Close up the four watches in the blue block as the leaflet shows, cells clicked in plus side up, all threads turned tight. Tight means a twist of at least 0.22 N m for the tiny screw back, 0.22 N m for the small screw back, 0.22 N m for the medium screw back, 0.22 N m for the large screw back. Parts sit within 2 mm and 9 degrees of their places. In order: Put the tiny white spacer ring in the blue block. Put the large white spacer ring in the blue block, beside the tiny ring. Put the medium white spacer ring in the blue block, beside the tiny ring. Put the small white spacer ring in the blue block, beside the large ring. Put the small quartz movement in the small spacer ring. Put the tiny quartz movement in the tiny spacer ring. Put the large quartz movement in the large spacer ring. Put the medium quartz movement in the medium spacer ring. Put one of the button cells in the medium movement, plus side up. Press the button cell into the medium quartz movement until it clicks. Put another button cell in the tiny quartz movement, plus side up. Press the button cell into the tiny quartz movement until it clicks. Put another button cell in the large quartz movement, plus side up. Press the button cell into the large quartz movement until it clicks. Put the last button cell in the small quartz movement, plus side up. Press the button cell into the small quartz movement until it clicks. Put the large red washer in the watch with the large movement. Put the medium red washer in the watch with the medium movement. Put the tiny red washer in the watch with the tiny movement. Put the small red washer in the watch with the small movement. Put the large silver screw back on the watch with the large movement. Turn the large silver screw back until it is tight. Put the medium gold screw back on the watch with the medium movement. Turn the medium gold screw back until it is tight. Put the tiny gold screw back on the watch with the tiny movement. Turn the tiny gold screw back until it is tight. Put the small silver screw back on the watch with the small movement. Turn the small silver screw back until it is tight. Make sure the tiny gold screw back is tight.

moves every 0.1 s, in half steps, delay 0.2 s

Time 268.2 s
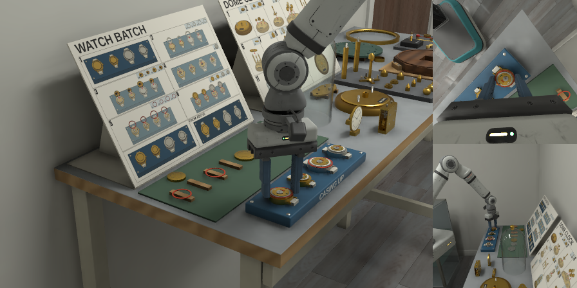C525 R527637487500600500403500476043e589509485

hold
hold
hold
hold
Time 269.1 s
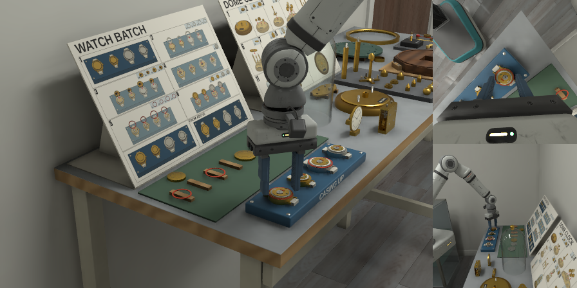C525 R526635487500600500403500476046e590508485

R415496519500466500500
R407500520500464500500
R407504520500464500497
R409508521500462500500
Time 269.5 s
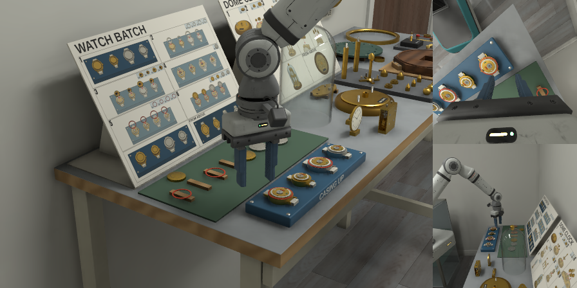C525 R513632490500600500409500458045e584513486

R411514521500462502500
R417520518500464502500
R428524515500468502500
R448524512500472500500
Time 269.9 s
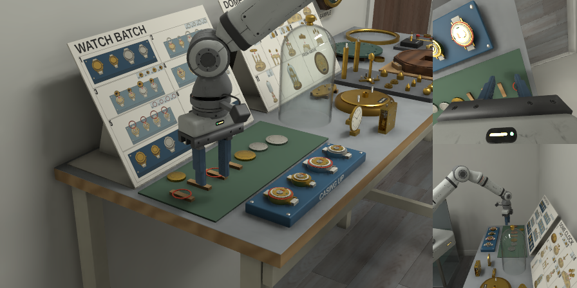C525 R494633495500600500424500435042e573526489

R469522508500476500500
R486512502500486502500
R496504499
hold
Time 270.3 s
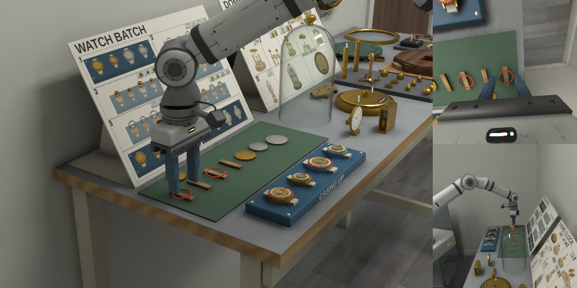C525 R483638497501600500439501421042e566538490

hold
R500508500
R500516500
R502518500
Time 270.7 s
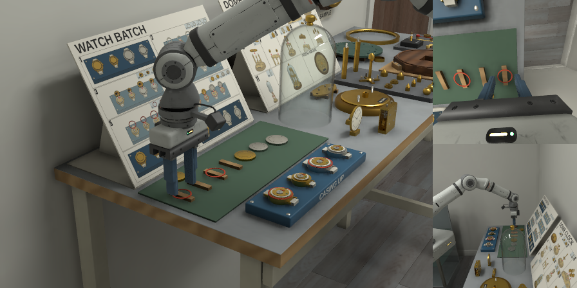C525 R482639497500600500441500420042e566539490

R500512500
R502506500
R500502500
hold
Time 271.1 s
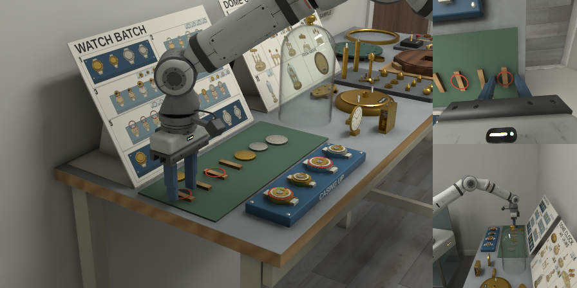C525 R482642497500600500441500420042e565540490

R500500500500500500495
hold
R500500500500500500495
hold
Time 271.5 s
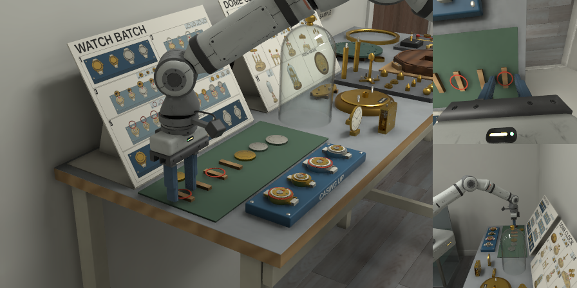C525 R482642497500600500440500420042e565540490

R500498500500500500495
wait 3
R500488500
R504474501
R526462501500500500505
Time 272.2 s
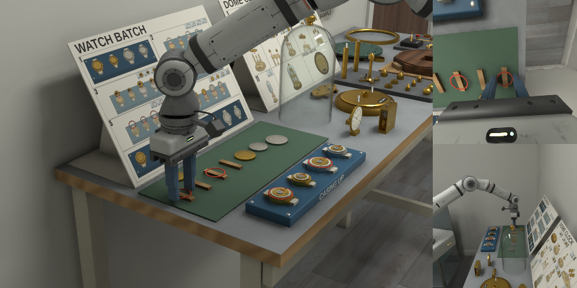C525 R482642497500600500441500420036e565540490

R552460505
R580464508
R601472511
R613480512
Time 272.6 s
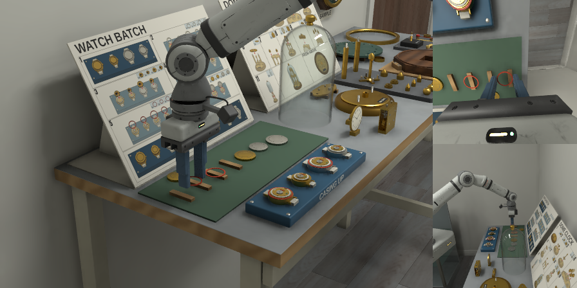C525 R487636498499600500441500420036e569532490

R616486511
R616494511
R614498510
R605502511
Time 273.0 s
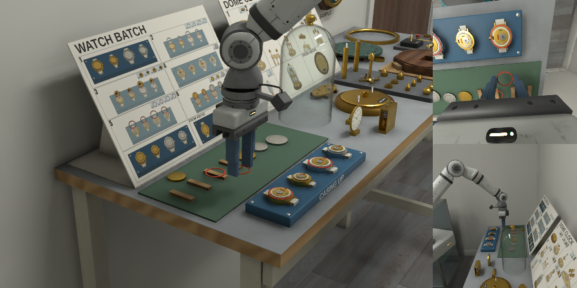C525 R509631500499600500441500420036e583515491

R593504510
R572508507
R548508504
R524506503
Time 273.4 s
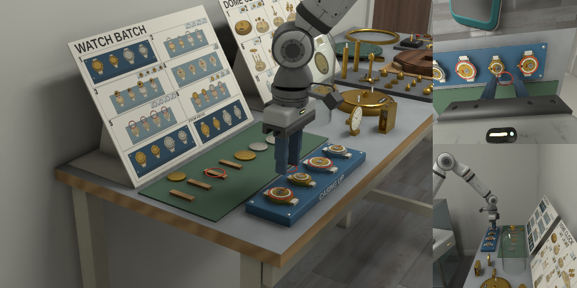C525 R531632502499600500441500420036e594505492

R508502501
hold
hold
R500510500495500493500
R500518500491500489500
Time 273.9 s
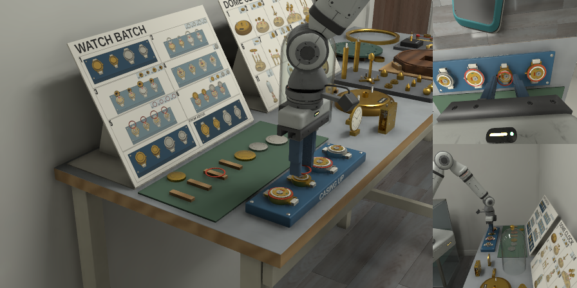C525 R538633502500600500441500420036e597503492

R498518500493500491500
R500510500
R504504499502500500500
R502502498504500502500
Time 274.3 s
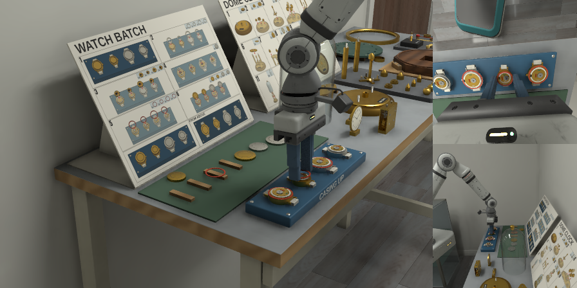C525 R538636502505600496440500420036e594505494

R500502500505500507500
R500502500507500511500
hold
hold
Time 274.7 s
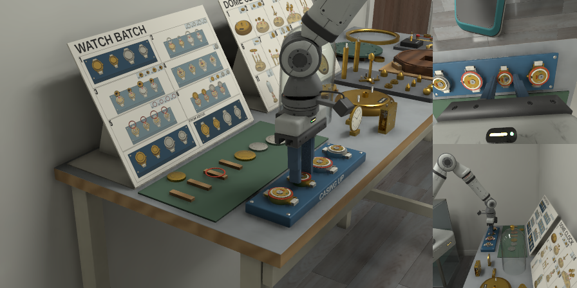C525 R538636502503600498440500420036e594505493

hold
R500500500500500500510
R500500500500500500507
hold
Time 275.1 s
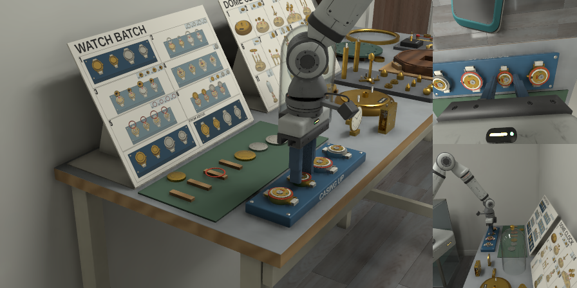C525 R538637502500600500441500420036e595504493

hold
hold
R500500500
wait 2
R500488500
R496476501500500500505
